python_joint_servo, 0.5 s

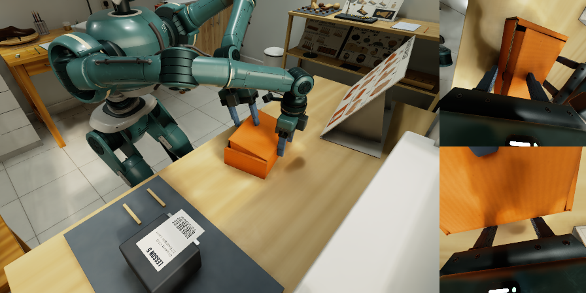R joints 100 -5 -121 45 -59 76 47, 581 2 848, 0 -1 -100, 6 100 -1, 70. L joints 123 11 -123 110 -89 56 3, 445 11 886, 36 -3 -93, 93 -4 36, 61. Torso joints 299. Base. Camera 678 -609 1339, -36 67 -64, 89 46 -1
right.servo_j([1.751, -0.091, -2.119, 0.777, -1.036, 1.332, 0.814])
right.gripper.move(0.070)
left.servo_j([2.143, 0.189, -2.144, 1.914, -1.553, 0.977, 0.049])
left.gripper.move(0.061)
torso.move(0.299)
base.move(0.000, 0.000, 0.000)

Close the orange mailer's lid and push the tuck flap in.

right.servo_j([1.741, -0.123, -2.110, 0.678, -1.027, 1.378, 0.763])
left.servo_j([2.066, 0.185, -2.136, 1.814, -1.393, 1.004, -0.117])
left.gripper.move(0.060)
